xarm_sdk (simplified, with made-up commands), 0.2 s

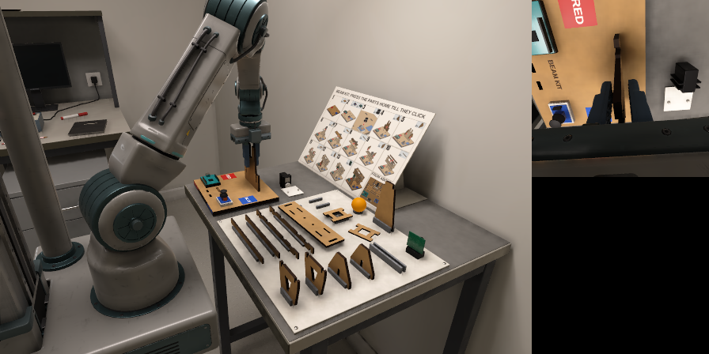R 438 353 956, 0 1 -100, 100 -2 0, 18. Base. Camera 63 -554 1370, 38 82 -43, 90 -43 -1
arm.set_servo_cartesian([437.8, 353.5, 955.9, -180.0, -0.5, 88.9])
arm.set_gripper_position(143)
base.move(0.0, 0.0, 0.0)

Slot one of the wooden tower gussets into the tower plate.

arm.set_servo_cartesian([437.8, 353.7, 978.7, -180.0, -0.6, 88.9])
base.move(-0.1, 0.0, 0.0)
